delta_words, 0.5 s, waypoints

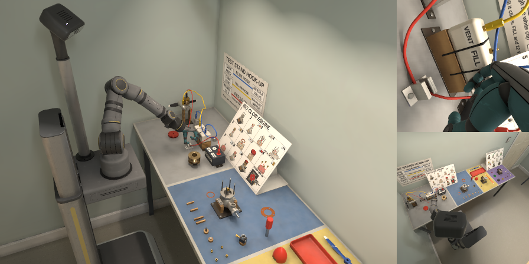R -9 1055 1426, 25 93 -28, 84 -6 54, 22, tips 13 15 91, 13 63 92, 5 37 62. Base. Camera 1108, 1 57 82, 100 -2 0

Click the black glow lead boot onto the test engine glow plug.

R left 12 up 38 near 28 tipaway 20 ccw 5 tipleft 4 open 37t500475513i500525512m500500500 B500500500
